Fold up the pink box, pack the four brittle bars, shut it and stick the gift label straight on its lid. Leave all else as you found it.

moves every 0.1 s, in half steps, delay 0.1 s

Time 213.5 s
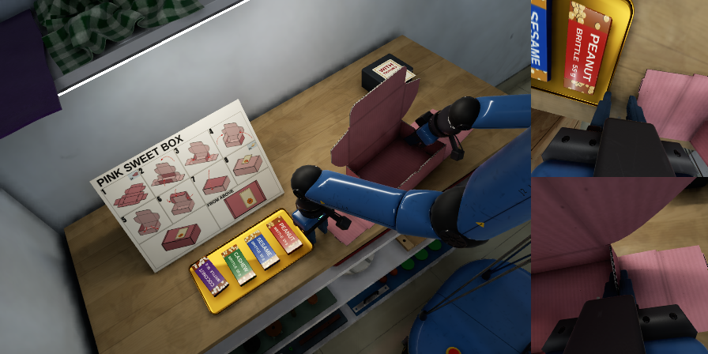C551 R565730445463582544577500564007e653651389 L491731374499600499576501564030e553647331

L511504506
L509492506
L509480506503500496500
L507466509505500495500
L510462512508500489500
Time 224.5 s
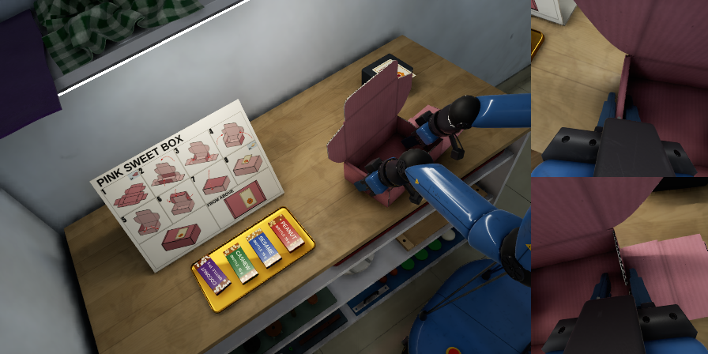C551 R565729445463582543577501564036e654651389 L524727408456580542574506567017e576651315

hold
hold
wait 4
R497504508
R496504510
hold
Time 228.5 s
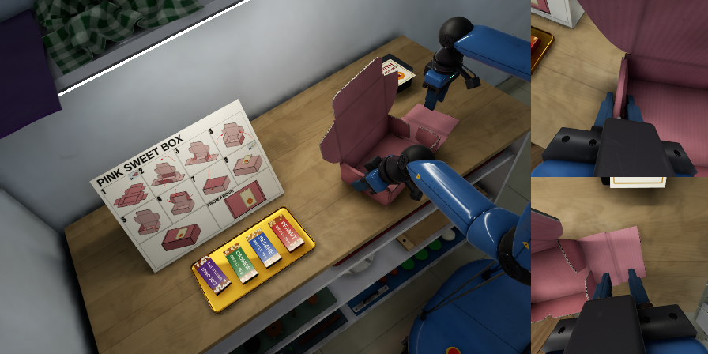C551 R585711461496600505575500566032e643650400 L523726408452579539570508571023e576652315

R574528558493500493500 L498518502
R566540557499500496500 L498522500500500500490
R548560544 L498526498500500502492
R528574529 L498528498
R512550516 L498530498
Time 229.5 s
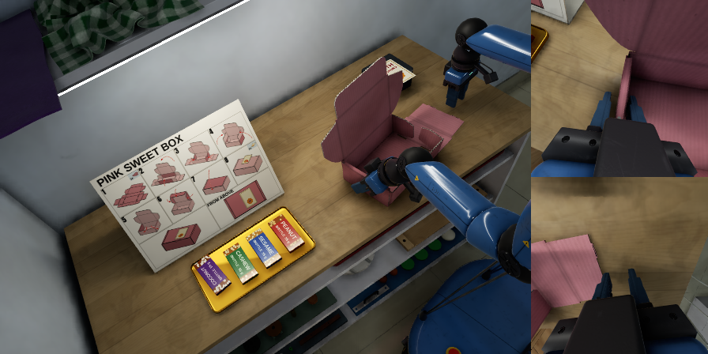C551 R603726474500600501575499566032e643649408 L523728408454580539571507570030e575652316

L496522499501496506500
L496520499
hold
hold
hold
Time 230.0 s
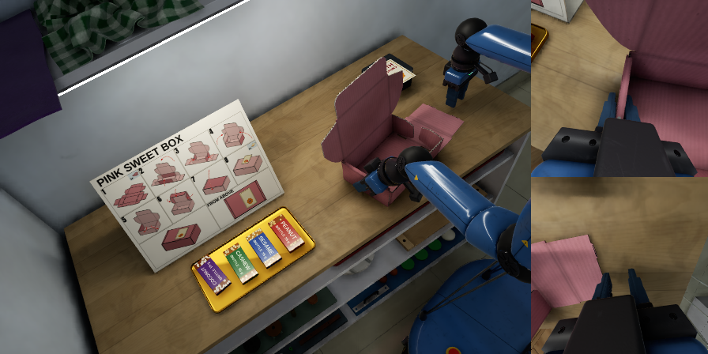C551 R603726474500600501575499566032e643649408 L523728408454580538571507570016e575652316

hold
hold
hold
hold
hold
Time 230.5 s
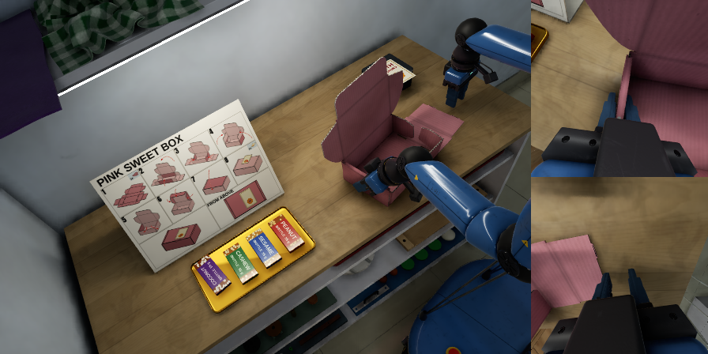C551 R603726474500600501575499566032e643649408 L523728408454580538571507570016e575652316

hold
hold
hold
hold
hold
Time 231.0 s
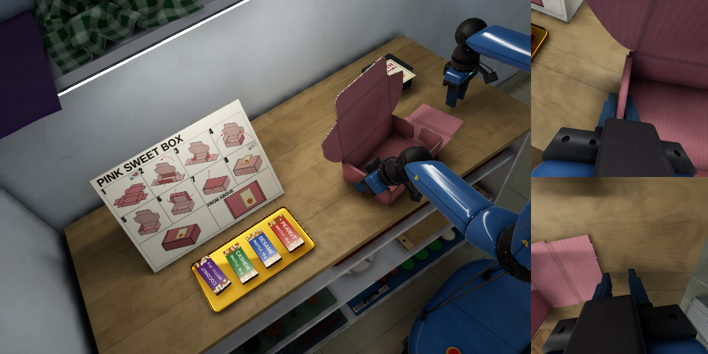C551 R603726474500600501575499566032e643649408 L523728408454580538571507570016e575652316

L496524499
L496526499
L496530499
L496532499
R497504506 L494532499
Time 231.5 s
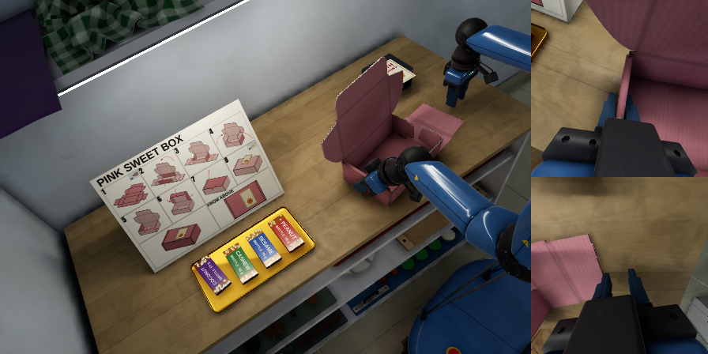C551 R603726474500600501575499566032e643649408 L524728408454580538571507570017e575652317

L494532499503498509514
hold
hold
hold
hold
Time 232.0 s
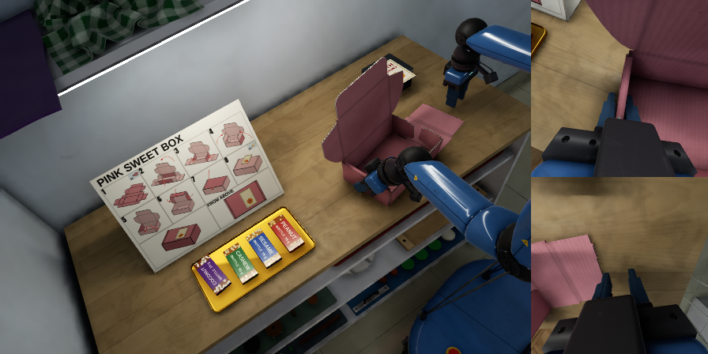C551 R603726474500600501575499566032e643649408 L524728408455581538571507570025e575652317

L492530499505496509487
hold
hold
hold
hold
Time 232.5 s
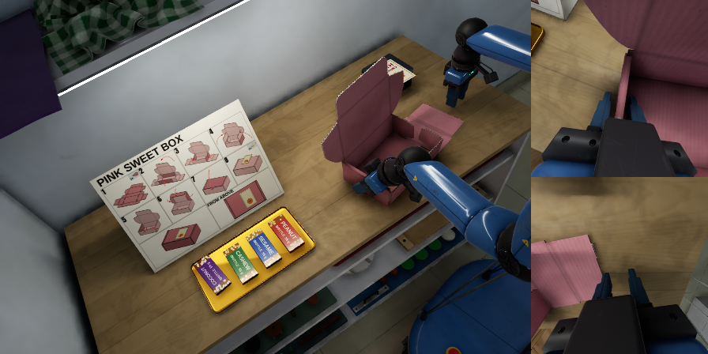C551 R603726474500600501575499566032e643649408 L524729408456581539572506569029e575652317

hold
hold
R488514512498498500500 L492522499504494511495
R481524519498494500500 L492514499
R481524517498494500500 L492514499
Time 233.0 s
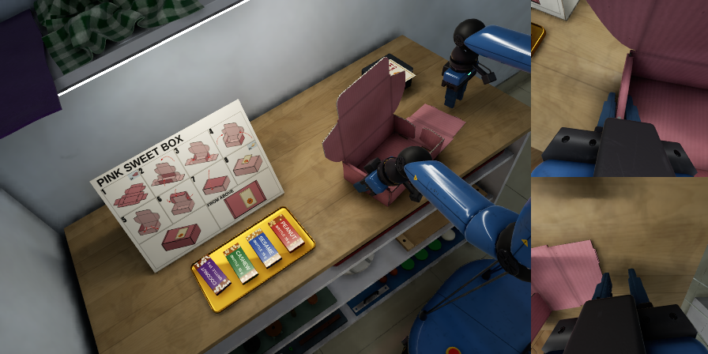C551 R602728476500600500574500567032e642648410 L524729408455581538571507570016e575652317

R486522510
R491518503 L494514499505498509500
R494516499
R491510494
R485504490
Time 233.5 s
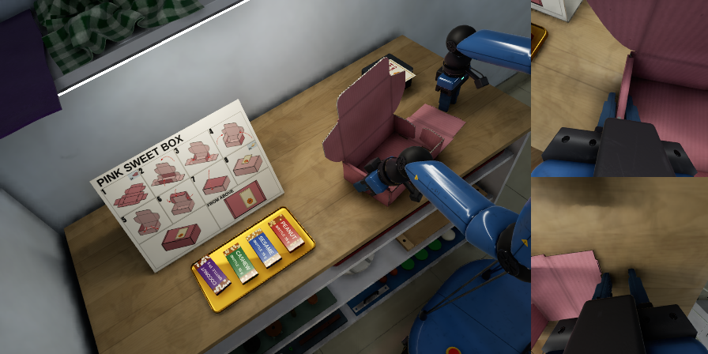C551 R599733477500600500573500569032e639647414 L524728408454580538571507570016e575652316

R489500492500498500500
R494494497
R492482497
R491474494498500502500
R487468490495500505500
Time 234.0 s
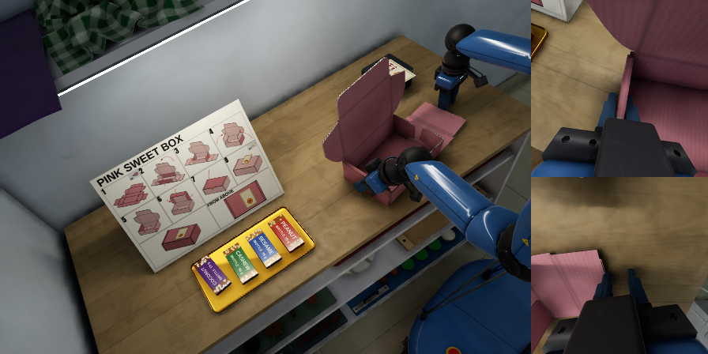C551 R598730476501600500572499569030e639647412 L524728408454580538571507570016e575652316

R484464485490500511500
R479468480478500521500
R473476477471498530500
R470490473469498531500
R466500470471500530500
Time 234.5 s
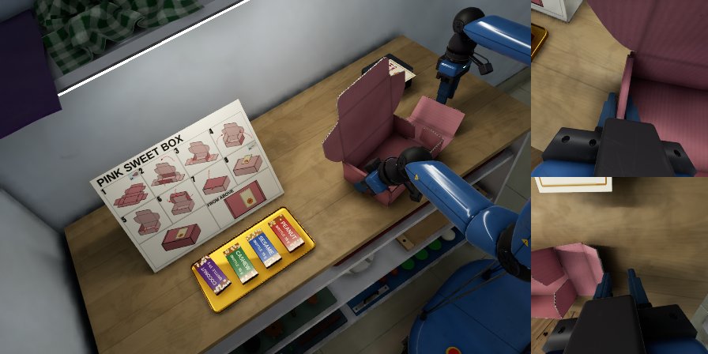C551 R594721472484597485570522567030e641647412 L524728408454580538571507570016e575652316

R468506473478500521500
R473502477488498510500
R479488482502500498500
R479474482512500488500
R475466478517500480500
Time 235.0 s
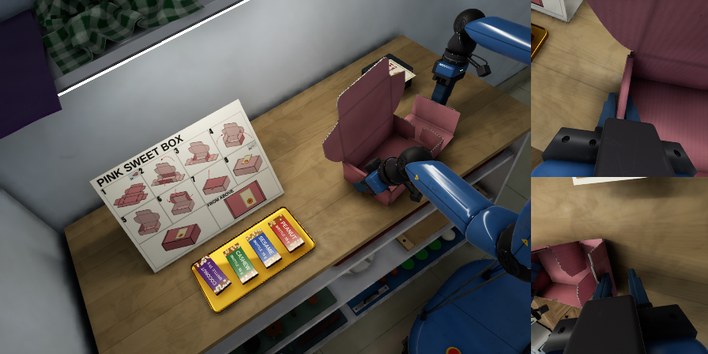C551 R587719465474593476568536564031e641647413 L524728408454580538571507570016e575652316

R472464475520500477511
R472466475520500477500
R471470477520500477524
R470478475517500482500
R468486473512500490514
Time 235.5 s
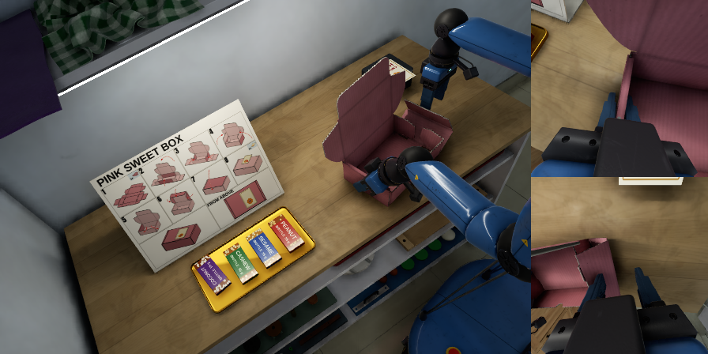C551 R580709458494600494572509569055e639649405 L524728408454580538571507570016e575652316

R466494470505498495500
R468502473
R480504483498500498500
R493504495
hold
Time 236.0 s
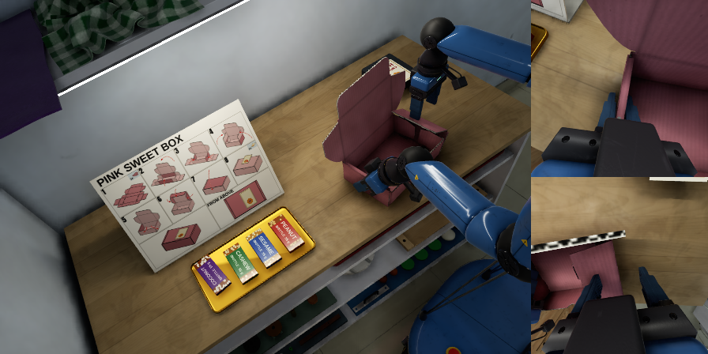C551 R573708452498600498572503569068e636649403 L524728408454580538571507570016e575652316

hold
R480514485495500505500
R463526468490500511500
R459530465488498510500
R464528470491498509500
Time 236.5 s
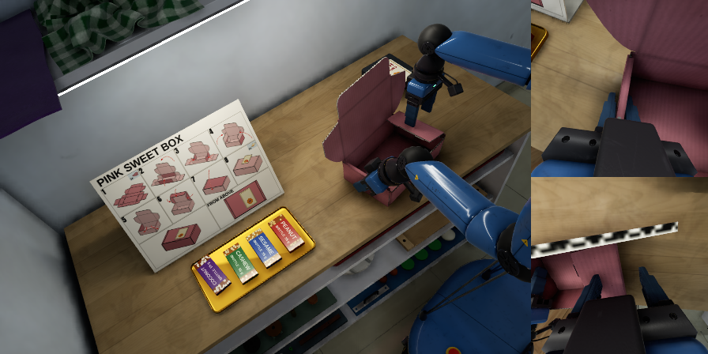C551 R568711447492599493572511568068e636648403 L524728408454580538571507570016e575652316

R472526475
R477524480502500500492
R483524491515500505500
R489526502531500511481
R499530508536502514500
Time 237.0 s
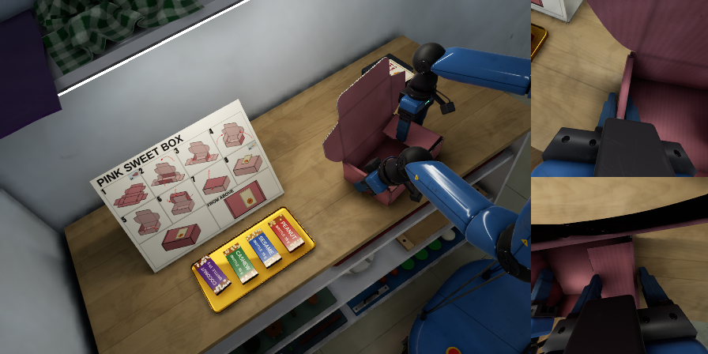C551 R562718442487599498571511569068e635649401 L524728408454580538571507570016e575652316

R504534513538504514472
R504534515538504514500
R504538513538506514490
R506530515538506516484
R507520517534506518490
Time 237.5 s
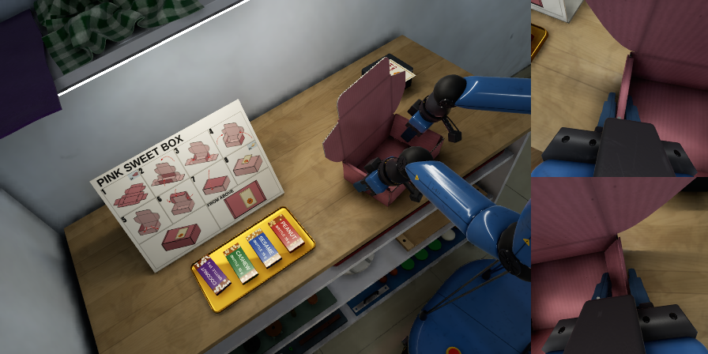C551 R565725446475590536574494567029e647651392 L524728408454580539571507570016e575652316

R502510514523504518492
R498506514516502515490
R498508512511500510490
R497514508506500503490
R497520506
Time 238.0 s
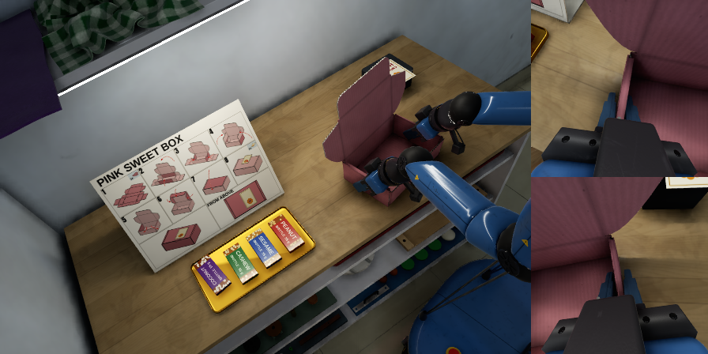C551 R565725448462579549574495567017e654652389 L523728408453580538571507570016e575652316

R497526506
R497530506
R499534506
R499538506502504498507
R497538506504504501508
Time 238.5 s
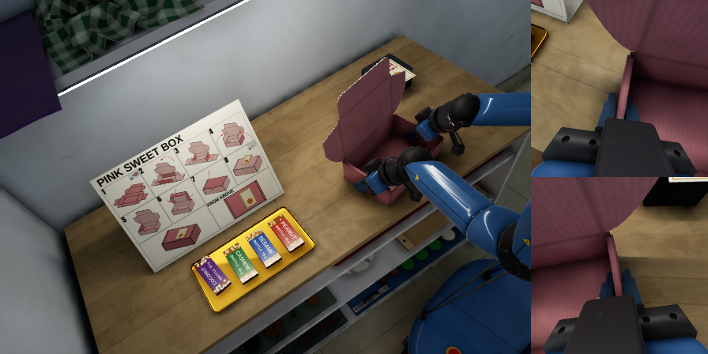C551 R565728448463580548574494566017e653651389 L524728408454580539571507570016e575651317

R497538508
R496538510508504501514
hold
R498534512510508502487
R498534512
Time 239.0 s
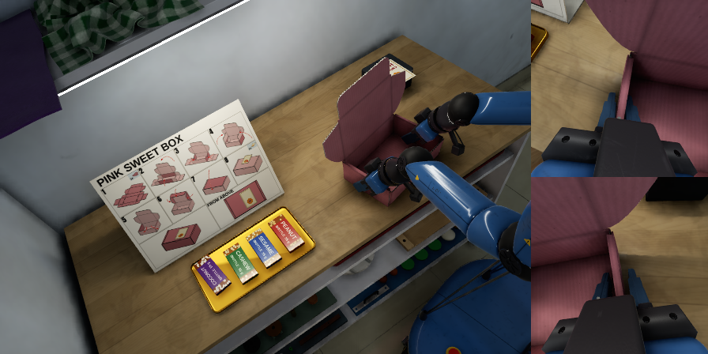C551 R565729448463581545574497567031e652651390 L524728408454580539571507570016e575651317

hold
hold
hold
hold
R498516512514506500505 L494518497501498506506
R500498512514506498500
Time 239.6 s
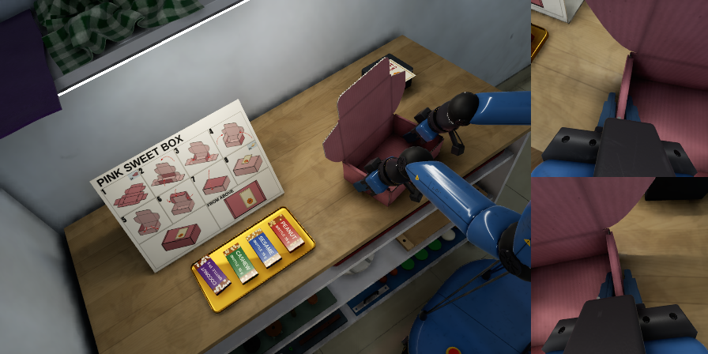C551 R565729448463582545574497567019e652652390 L524728408453580539571507570016e575652317

R500492512514508500500
R496488510 L494516497
R497490508
R499498506506502501485
R499508504 L494518497
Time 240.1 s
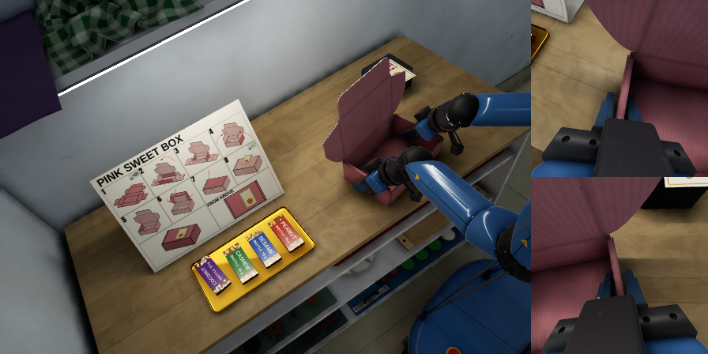C551 R565726449465579550576492565024e654652389 L523728408453580538571508570022e575652316

R497516504
R498522502
R499530504500504498497
R499536504
R499540504
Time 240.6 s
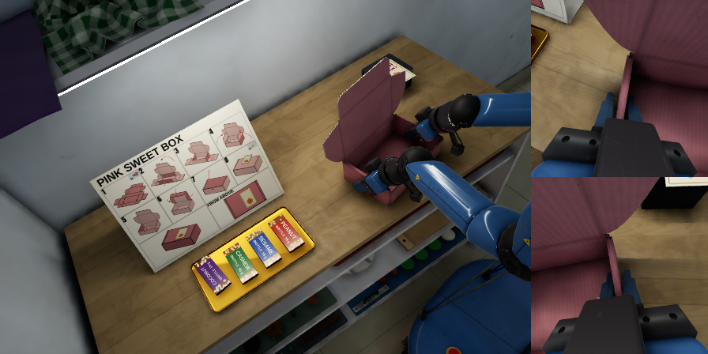C551 R565727449463579550575494566016e653651389 L523728408453579538571508570022e575651317

R499542504
R499538506
R499538508
R499538508
hold
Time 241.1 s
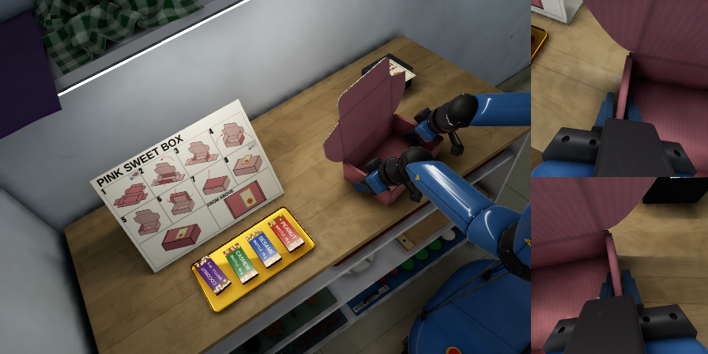C551 R565728448465581547575494566017e652651390 L524728409453579539571508570022e575651317

R499538508510506502514
R498536510
hold
hold
hold
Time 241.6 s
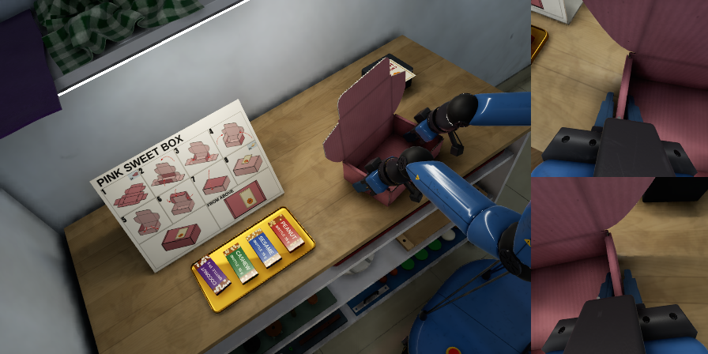C551 R565729448465581547575495566026e652652390 L524728409453579539571508570022e575652317

R499536508512504500487
hold
hold
hold
R497518508510502502500 L494508497504494503496
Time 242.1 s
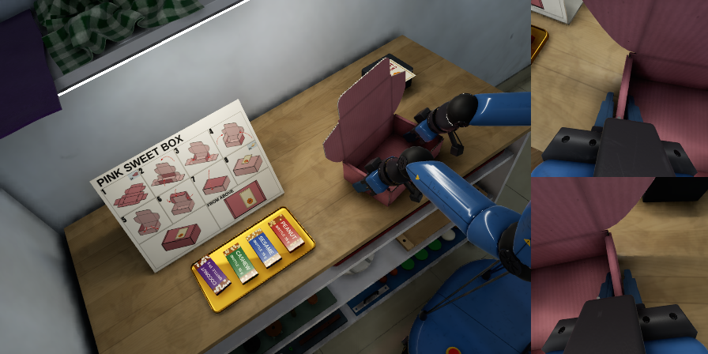C551 R565729448465581547575495566018e652652390 L524728408453579539571508570022e575652317

R493502507510502504495 L492500499504492503491
R484498510 L480500499
R468500507510506504500 L465502501504498503500
R453502505 L449502502504500503500
R441502505508508503500 L434504506502502502500
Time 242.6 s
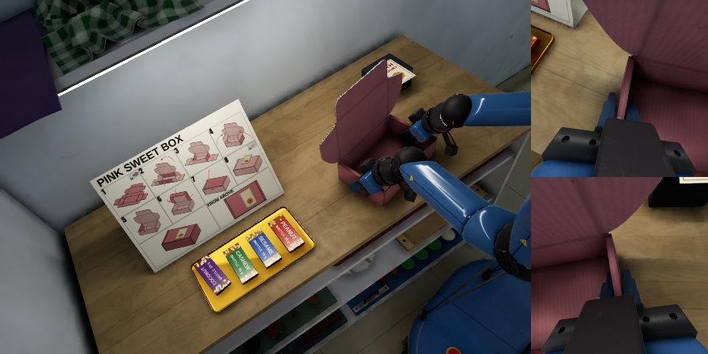C551 R560728448464580548575494566016e650652391 L518727408453579539569506572017e575652317

R435504504506508501500 L426504506500502502496
R435506504504506501500 L428504505500500502500
R447506504504506501500 L441504505499500504500
R463506502 L457504503
R482506501 L478504500
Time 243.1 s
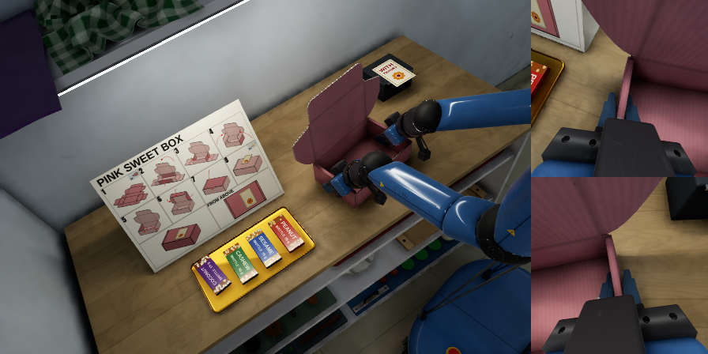C551 R544728449465579550577494563016e635649396 L502727410454579541572506569016e570651324

hold
hold
R498500502500500500500 L498500502500500500500
hold
L498502500
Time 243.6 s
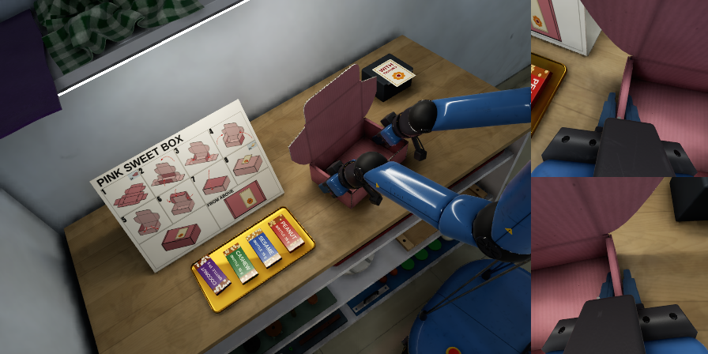C551 R543728449465580549577495564016e632649396 L500727410454579542573506569016e569651325

R502502500
hold
R500500500500500500500 L500500500500500500500
R500500500
hold
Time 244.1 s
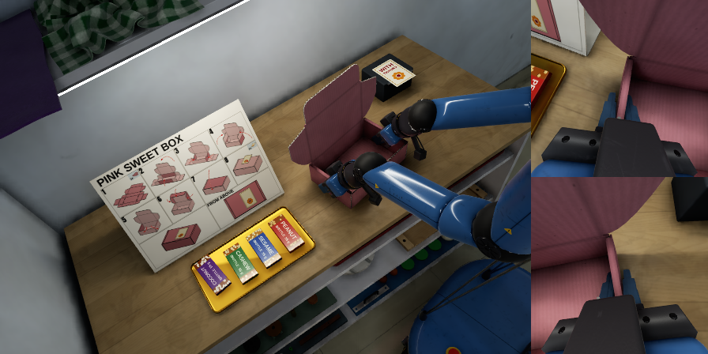C551 R543728449465580548577495564016e632649396 L500727410455579542573505568015e569651325

hold
R502500500502502500516 L500500498500498502516
R502502500504504501500 L500500498498496502500
R504504503506504499500 L500502500497494504500
R504506503504504499500
hold
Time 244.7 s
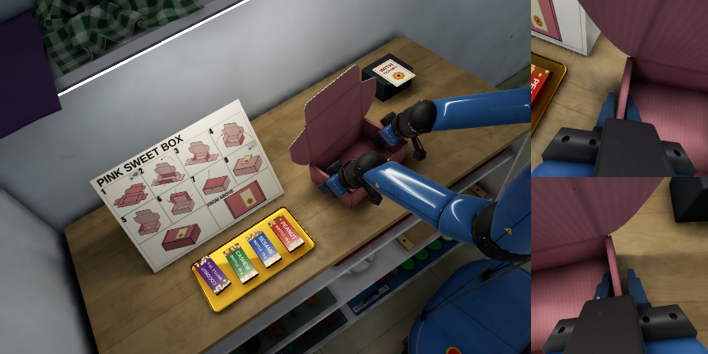C551 R543727449465579550578494563032e632648396 L500727410454579541572506569027e569651325

hold
hold
hold
R502504500
R502502500 L500498500
R502496500 L500494500
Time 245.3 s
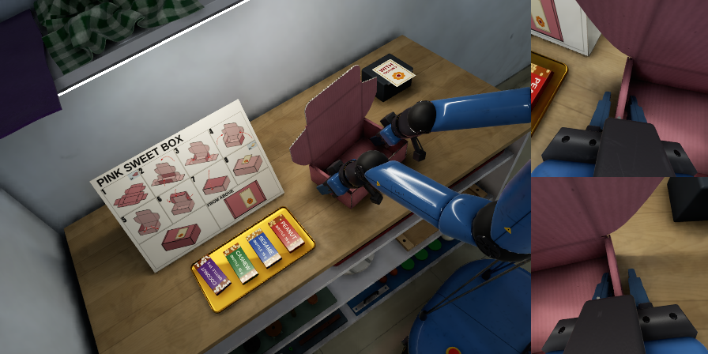C551 R543727449466579551578493562032e632648396 L500727410453579540571507570032e569651325

R502490500 L500488500
R502480498 L502480498
R510464485 L514464488
R519448471 L528448476
R524442463 L533442471
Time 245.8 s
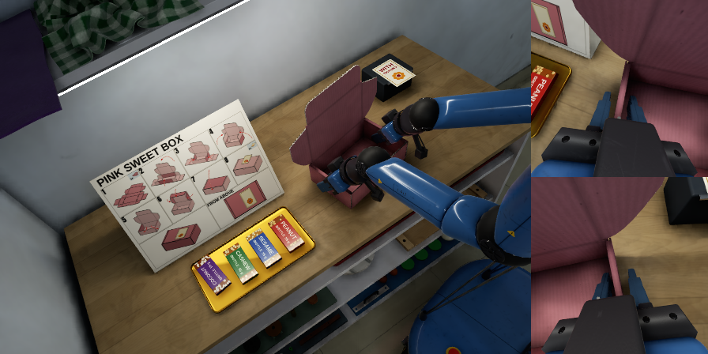C551 R544723448466579551578493562032e636649395 L501722409453579540571507570032e571651322

R524440465 L531440473
R521438471 L528438476
R522440477498500498500 L516444476498502498513
R550458504487500492500 L473474467489506490500
R578474531476498484500 L428506454481510481525
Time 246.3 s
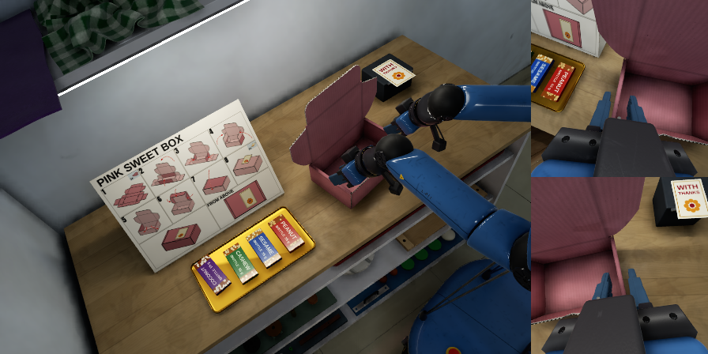C551 R551706439466579551578493562032e648651390 L509705401453579540572507570032e579651311

R591482541473496481500 L409520449477512476500
R595482541473496481500 L407526449477514476518
R595482541471496481500 L409530449477512478500
R597480540471496481500 L409532447477512478500
R597478540473496481500 L411532447477512478500
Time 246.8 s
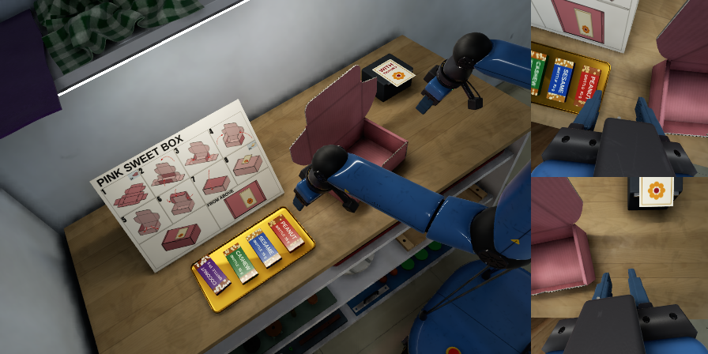C551 R575700449479594528575497566032e654652389 L486710388475593527580504559062e565651324

R589480537475498482500 L419530449479510480500
R555488523484500487500 L452518468486506488500
L485504490
R504500501498500498500
hold
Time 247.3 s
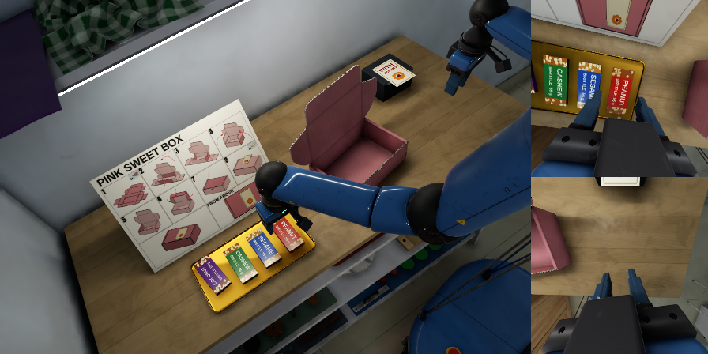C551 R592696456490599510574500568032e652652392 L470717378491598515585499553062e545645332

R502498500
hold
hold
R498498498 L500500498
hold
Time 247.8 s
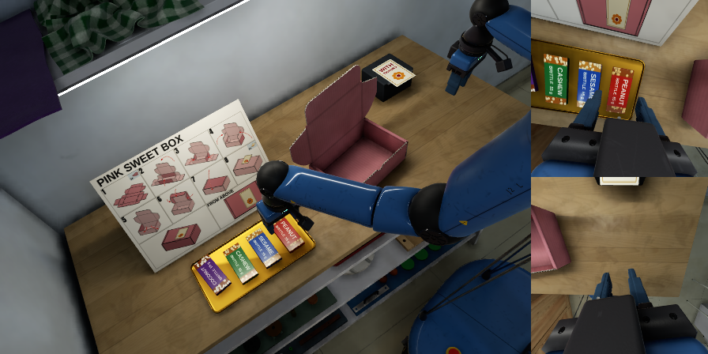C551 R593695456490599510574500568032e652651392 L470716378491598515585500553062e545645332

hold
hold
L502526502
L501550506500502500500
L499552506
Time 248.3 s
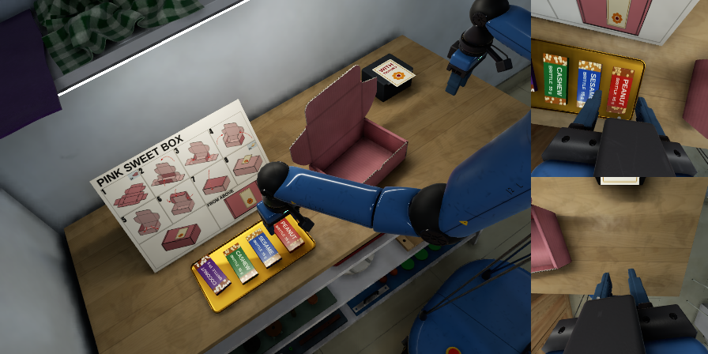C551 R593695456490599510574500568032e652651392 L471719378491598515585500553062e545645332

L499540504
L502532502
L502522500
L500510498
hold
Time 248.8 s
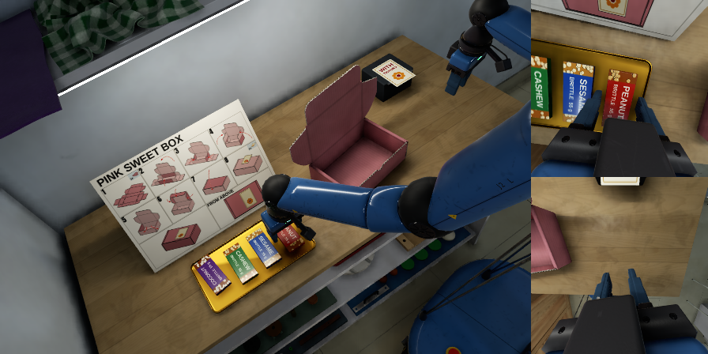C551 R593695456490599510574500568032e652651392 L471730379491598515585500552062e541643334

hold
L500500500500500500494
hold
hold
hold
hold
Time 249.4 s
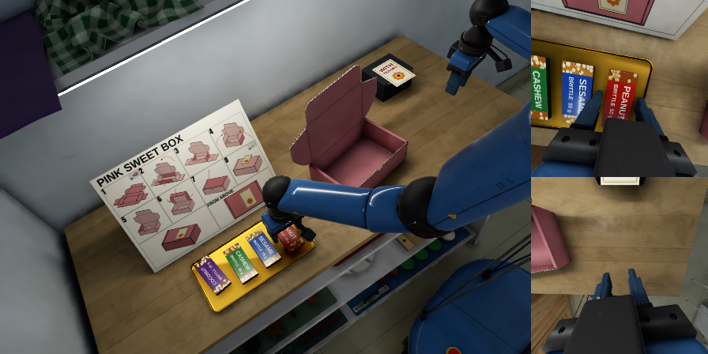C551 R593695456490599510574500568032e652651392 L471730378491598515585500552056e541643334

L500498500500500500494
hold
L500500500500500500494
hold
L500500500500500500494
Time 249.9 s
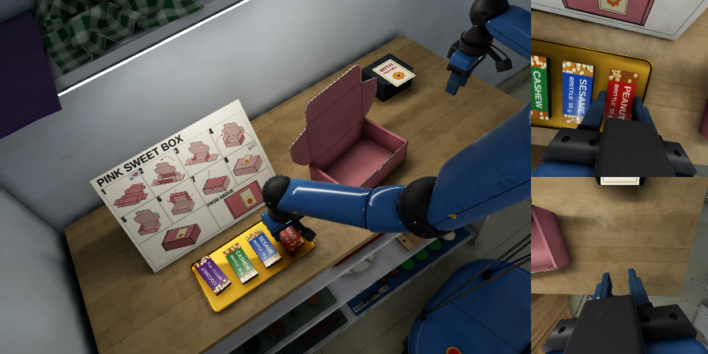C551 R593695456490599510574500568032e652651392 L471730378491598515585500552047e541643334

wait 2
L500474500
L500448500
L500440500
L510442504
L540446527500496500500
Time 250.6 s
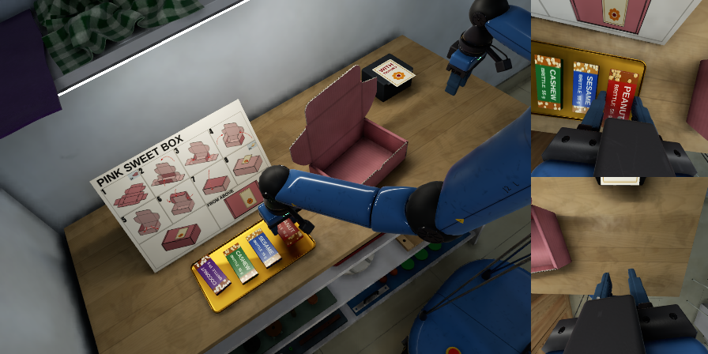C551 R593695456490599510574500568032e652651392 L471719378491598515585500552047e544644332

L575454550498492500500
L590458561498492500500
L593460564500494500500
L593464565502492498500
L593470567502492498500
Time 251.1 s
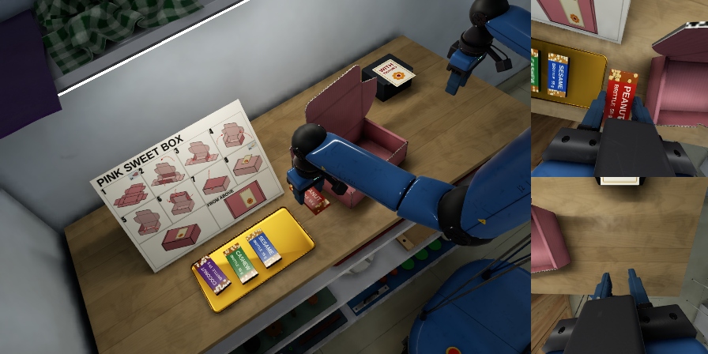C551 R593695456490599510574500568032e652651392 L492707393489598513582501557047e556648332

L590480571500492498500
L587492577500492498500
L582502584500494500500
L579512588500494500500
L577520589502494498500
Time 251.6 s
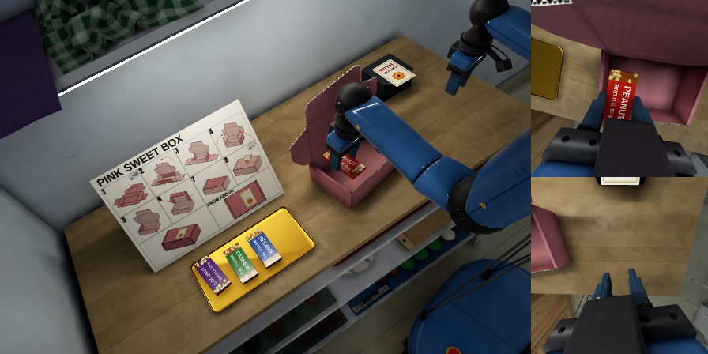C551 R593695456490599510574500568032e652651392 L516704414488599512577501563047e562648336

L570524582502494498500
L543516549
L514504516
hold
hold
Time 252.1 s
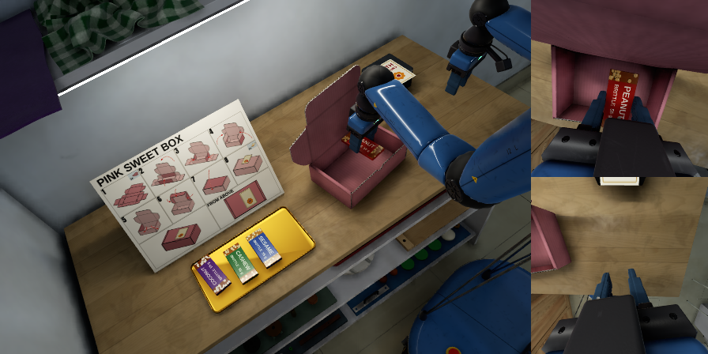C551 R593695456490599510574500568032e652651392 L527708428488598513575500566047e563645346

hold
hold
L498538500
L494576499
L496586499
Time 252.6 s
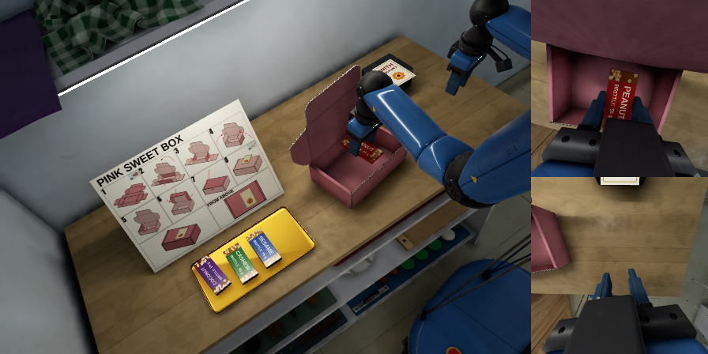C551 R593695456490599510574500568032e652651392 L527714428489599513575500566047e563645347

L498578500
L500558498
L500536498500500500514
L500518498500500500512
L500504500
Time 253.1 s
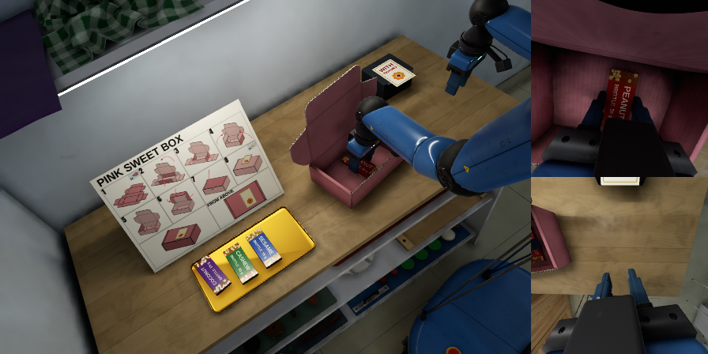C551 R593695456490599510574500568032e652651392 L526730428489599513575500566047e561643351

hold
hold
hold
hold
hold
L500456500
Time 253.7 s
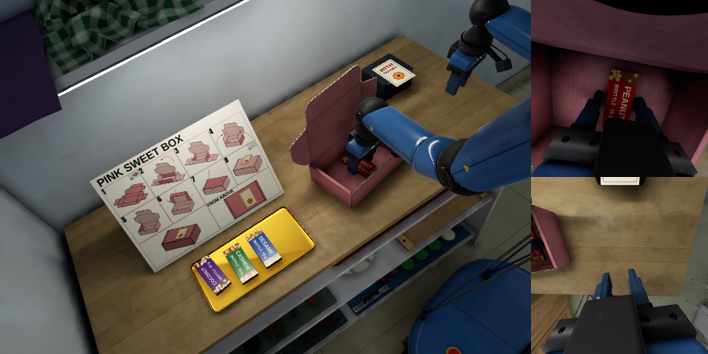C551 R593695456490599510574500568032e652651392 L526731428489599513575500566059e561643352

L500414500
L500400500
L495408493
L463436466500502500500
L427466438500504500500
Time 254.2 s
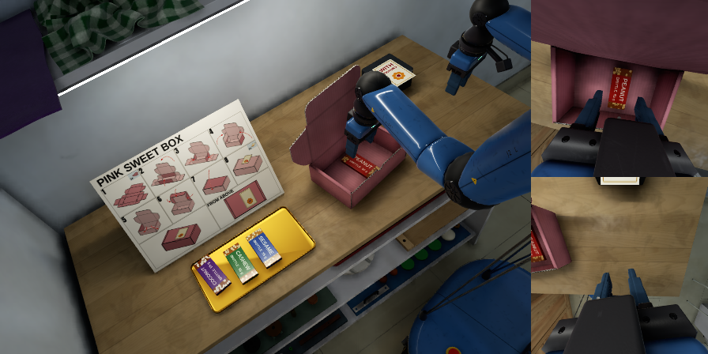C551 R593695456490599510574500568032e652651392 L525709427488598513575500566059e563645346

L411486423500506500500
L407494420500506502500
L409502421498506502500
L409508425498506500500
L408514427500506500500
